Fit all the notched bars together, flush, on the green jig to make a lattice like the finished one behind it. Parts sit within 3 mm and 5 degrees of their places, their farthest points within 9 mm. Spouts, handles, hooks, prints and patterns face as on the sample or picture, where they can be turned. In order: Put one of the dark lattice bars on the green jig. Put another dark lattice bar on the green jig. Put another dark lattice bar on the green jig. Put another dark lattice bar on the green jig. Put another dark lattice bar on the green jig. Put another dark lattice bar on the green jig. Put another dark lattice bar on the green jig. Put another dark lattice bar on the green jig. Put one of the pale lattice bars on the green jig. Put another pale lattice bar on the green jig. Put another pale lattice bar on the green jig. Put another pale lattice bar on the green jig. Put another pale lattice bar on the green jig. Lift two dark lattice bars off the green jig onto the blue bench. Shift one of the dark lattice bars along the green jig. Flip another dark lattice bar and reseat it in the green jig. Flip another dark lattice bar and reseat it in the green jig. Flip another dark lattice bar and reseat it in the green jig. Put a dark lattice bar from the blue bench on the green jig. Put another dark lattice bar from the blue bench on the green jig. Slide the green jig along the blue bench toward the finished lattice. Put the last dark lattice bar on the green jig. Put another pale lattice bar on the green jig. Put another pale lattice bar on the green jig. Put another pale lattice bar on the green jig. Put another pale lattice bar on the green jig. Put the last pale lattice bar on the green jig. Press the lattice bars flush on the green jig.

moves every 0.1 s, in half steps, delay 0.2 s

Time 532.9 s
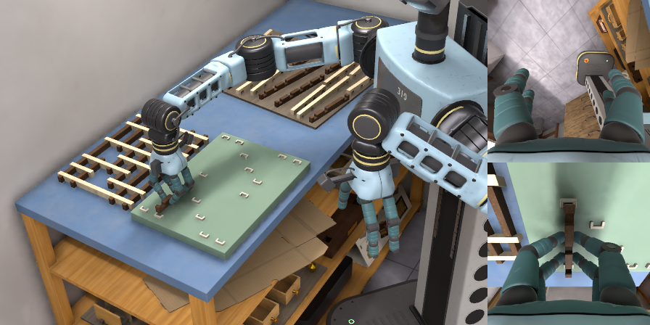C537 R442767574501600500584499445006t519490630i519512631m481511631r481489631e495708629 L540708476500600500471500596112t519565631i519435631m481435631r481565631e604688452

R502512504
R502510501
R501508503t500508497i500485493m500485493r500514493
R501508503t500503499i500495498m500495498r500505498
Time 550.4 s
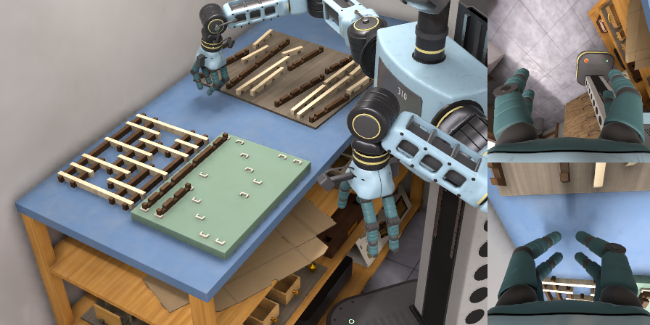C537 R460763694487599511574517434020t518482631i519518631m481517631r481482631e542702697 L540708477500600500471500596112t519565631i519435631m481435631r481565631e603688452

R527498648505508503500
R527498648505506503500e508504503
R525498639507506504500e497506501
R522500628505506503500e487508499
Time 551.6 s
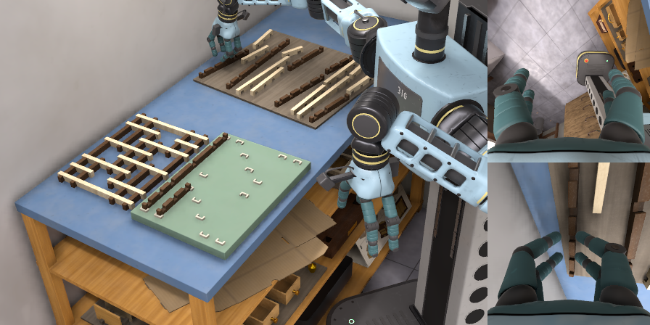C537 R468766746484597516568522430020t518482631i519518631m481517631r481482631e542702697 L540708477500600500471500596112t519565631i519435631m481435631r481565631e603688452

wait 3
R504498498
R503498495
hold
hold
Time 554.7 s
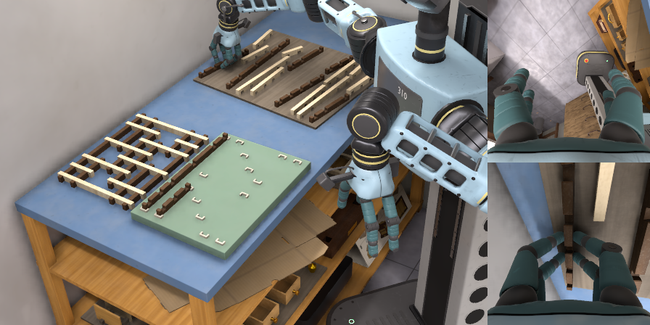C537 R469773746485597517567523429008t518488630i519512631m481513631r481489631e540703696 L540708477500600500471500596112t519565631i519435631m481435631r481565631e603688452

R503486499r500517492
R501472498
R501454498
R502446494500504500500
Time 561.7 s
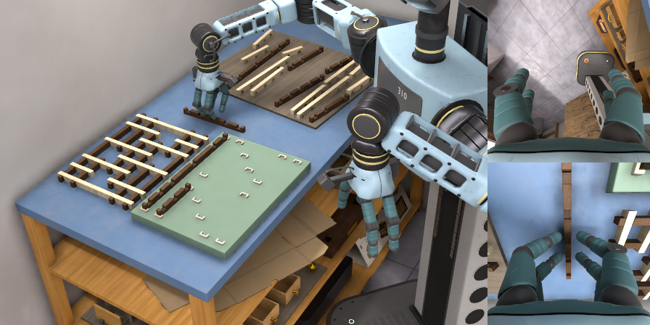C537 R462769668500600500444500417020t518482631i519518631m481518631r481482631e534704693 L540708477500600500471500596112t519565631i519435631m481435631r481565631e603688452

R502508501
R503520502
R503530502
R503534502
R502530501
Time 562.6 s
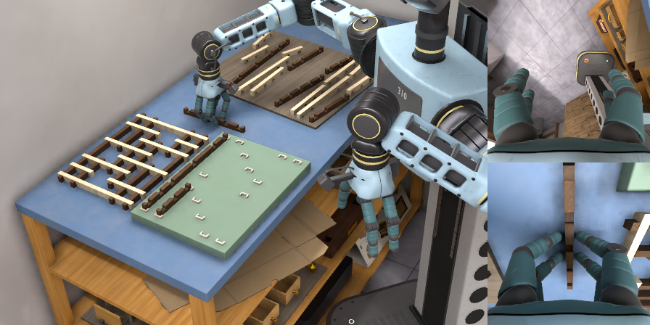C537 R462775669501600500444500417020t518482631i519518631m481518631r481482631e533704693 L540708477500600500471500596112t519565631i519435631m481435631r481565631e604688452

Rt500504500i500495500m500495500r500504500
hold
hold
Rt500504500i500495500m500495500r500504500
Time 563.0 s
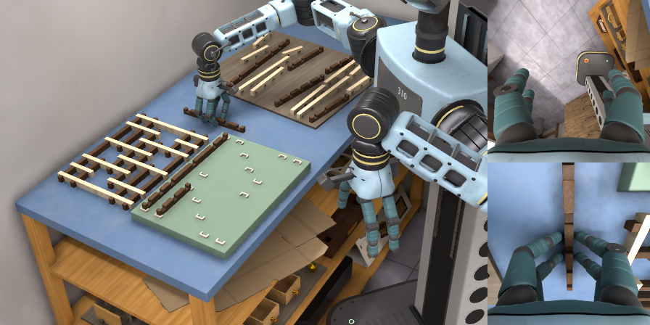C537 R462776669500600500444500417016t518484631i519517631m481517631r481483631e533705693 L540708477500600500471500596112t519565631i519435631m481435631r481565631e604688452

Ri500495500m500495500r500504500
Rt500504500i500495500r500504500
Rt500501500i500497499m500497499r500503499
Rt500506497i500490495m500490495r500510496
Rt500511495i500483491m500483491r500517492
Rt500512494i500481490m500481490r500518491
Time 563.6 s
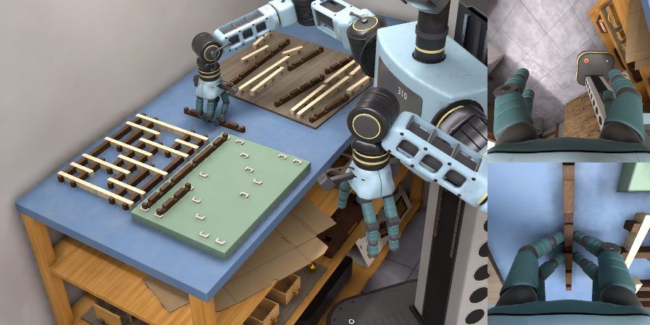C537 R462776669500600500444500417009t518488631i519512632m481512632r481487631e533705693 L540708477500600500471500596112t519565631i519435631m481435631r481565631e604688452

R502498501i500482491m500483491
R502490501m500483492
R503478499
R502456497
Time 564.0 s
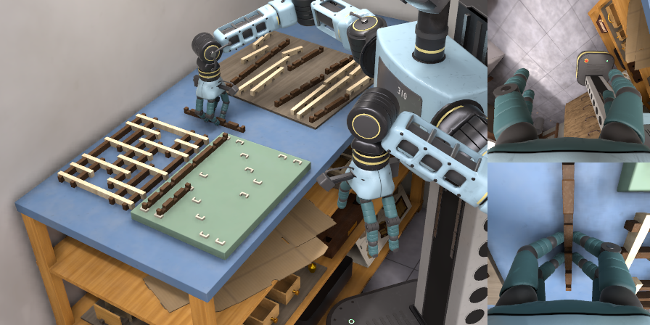C537 R462776669500600500444500417006t518489630i519511630m481511630r481488630e533705693 L540708477500600500471500596112t519565631i519435631m481435631r481565631e603688452

R503438495502496501500
R503428488502488501500
R505432477502478501500
R506446461500466500500
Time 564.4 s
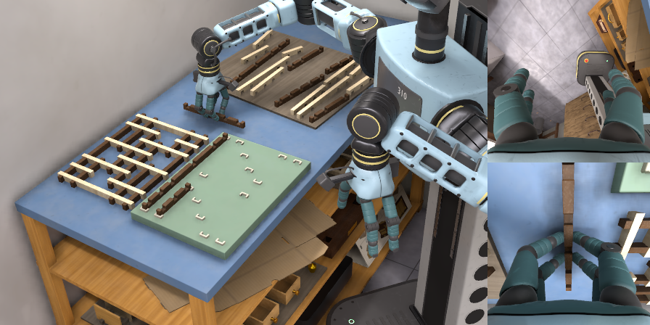C537 R462771668500600500444500417006t518489630i519511630m481511630r481488630e534704693 L540708477500600500471500596112t519565631i519435631m481435631r481565631e604688452

R507462445500456500500
R510478428500450500500
R510488414500448500500
R511494405500448500500
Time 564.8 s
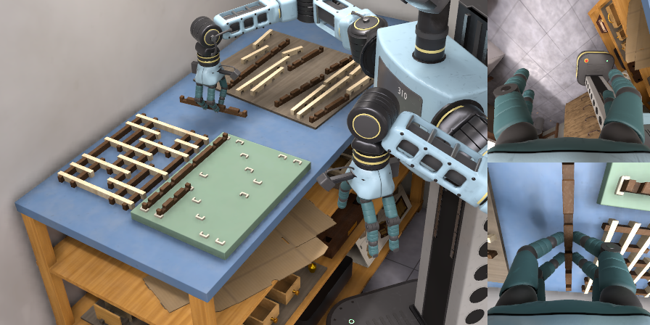C537 R463762664500600501458500409006t518489630i519511630m481511630r481488630e533703693 L540708477500600500471500596112t519565631i519435631m481435631r481565631e603688452

R513498399500446500500
R512498396498446499500
R513498394498446499500e453506470
R513498394498446499500e449500465
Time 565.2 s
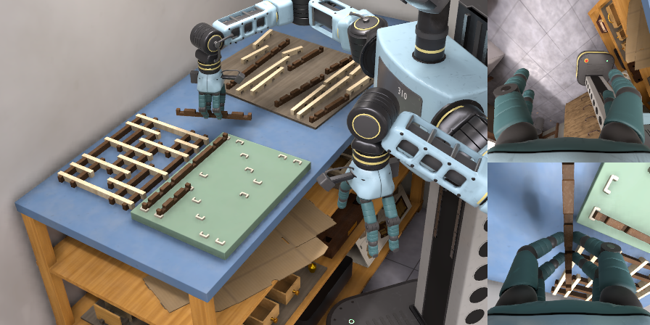C537 R464760650499600501485501401006t518489630i519511630m481511630r481488630e529704691 L540708477500600500471500596112t519565631i519435631m481435631r481565631e603688452

R513500394500446500500e448502459
R513500394500446500500
R513500394500446500500
R513498394500446500500
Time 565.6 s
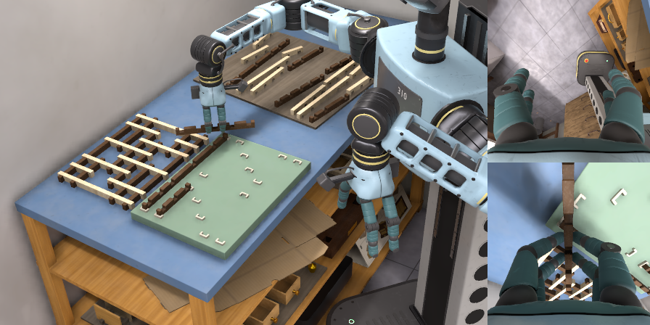C537 R466760633500600500514500401006t518489630i519511630m481511630r481488630e521705686 L540708476500600500471500596112t519565631i519435631m481435631r481565631e603688452

R514498397500446500500
R512498403499446502500
R512500410497446501500
R510500421497446501500
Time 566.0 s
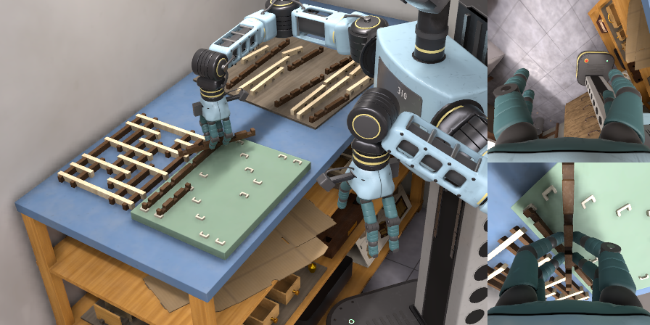C537 R467760617500600501542501409006t518489630i519511630m481511630r481488630e513706678 L540708476500600500471500596112t519565631i519435631m481435631r481565631e604687452

R509500430498448499500
R508502443500452500500
R507504455500456500500
R506514468500466500500
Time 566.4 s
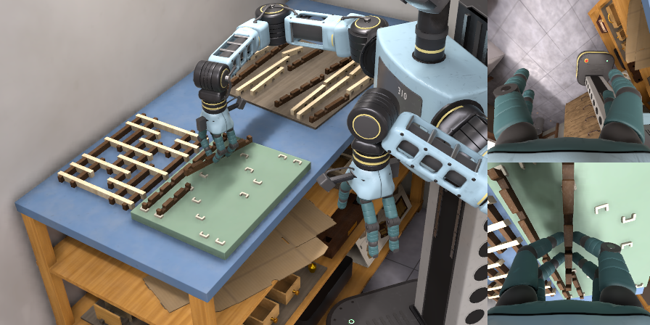C537 R469761604500600500566500425006t518489630i519511630m481511630r481488630e507707670 L540708476500600500471500596112t519565631i519435631m481435631r481565631e604687452

R505522477499474502500
R503524488
R502522494
R501516498
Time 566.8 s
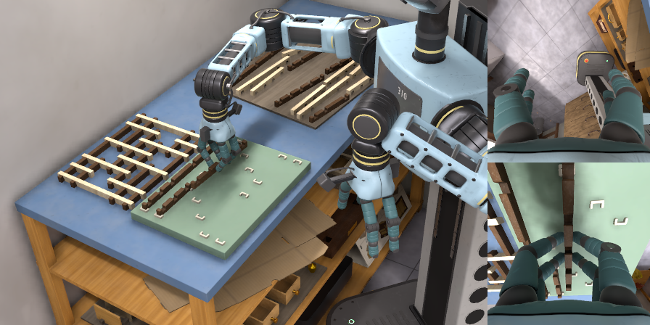C537 R469762597500600501580500440006t518489630i519511630m481511630r481488630e504708665 L540708476500600500471500596112t519565631i519435631m481435631r481565631e604688452

Re498498496
R502504501
R502500501500500500500
hold
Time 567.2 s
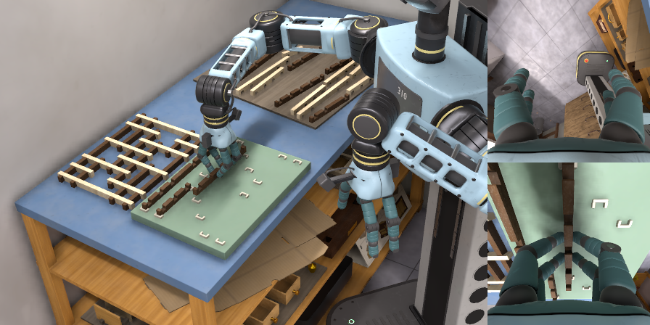C537 R469765596500600500582501443006t518489630i519511630m481511630r481488630e504709665 L540708476500600500471500596112t519565631i519435631m481435631r481565631e604688452

hold
R502506501500498500500
R503510499498496499500
R503514499
R503514499
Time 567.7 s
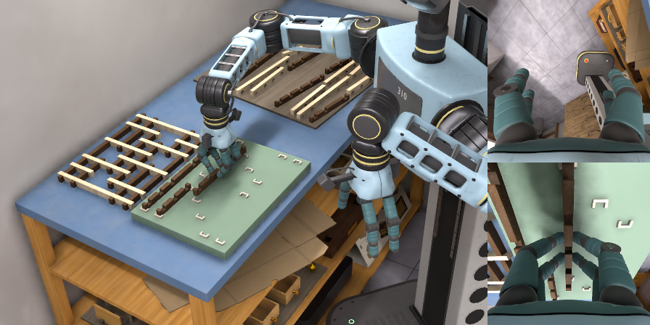C537 R469766596500600500582501443006t518489630i519511630m481511630r481488630e504709664 L540708476500600500471500596112t519565631i519435631m481435631r481565631e604688452

R502514501
R502512501
R502510501
R502508501t500508497i500487494m500487494r500514494
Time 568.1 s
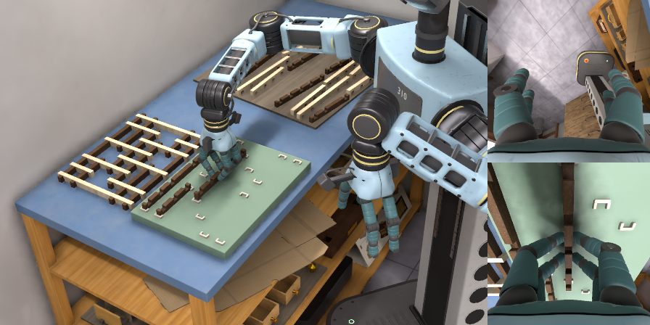C537 R470768596500600500583500445006t518489630i519511630m481511630r481488630e504710664 L540708476500600500471500596112t519565631i519435631m481435631r481565631e604688452

Rt500503499i500495498m500496498r500505498
Rt500499500i500501500m500501500r500499500
Rt500497500i500503500m500503500r500497500
Rt500496500i500504500m500503500r500496500
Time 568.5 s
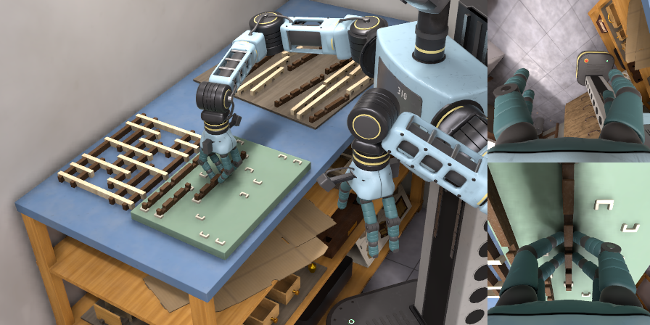C537 R470770596500600500583500445007t518488630i519511631m481511630r481488630e504710664 L540708476500600500471500596112t519565631i519435631m481435631r481565631e604688452

Ri500503500
Ri500503500m500503500
Rm500503500
Rr500499500
hold
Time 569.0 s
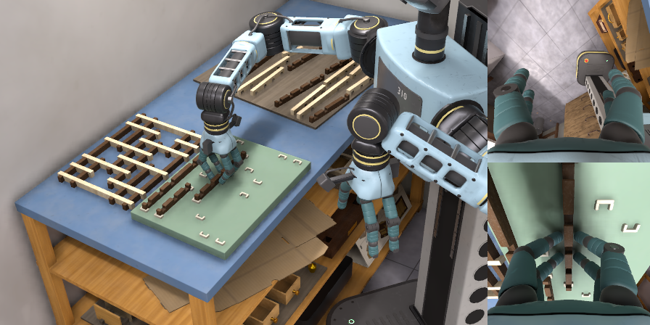C537 R470770596500600500583500445015t518484630i519515631m481515631r481484631e504710664 L540708476500600500471500596112t519565631i519435631m481435631r481565631e604688452

Rt500499500i500501500
Rr500499500
Rm500501500
Rt500499500i500501500
hold
R502498501
R502490501
R502480501
R502468504
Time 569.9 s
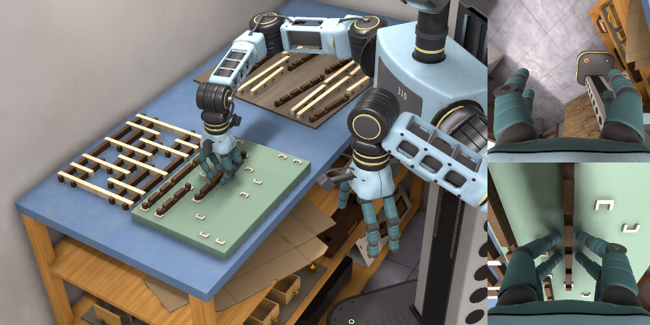C537 R470770596500600500583500445019t518482630i519518631m481518631r481482631e504710664 L540708476500600500471500596112t519565631i519435631m481435631r481565631e604688452

R505462508
R510466521
R517474540
R531484567500502500500
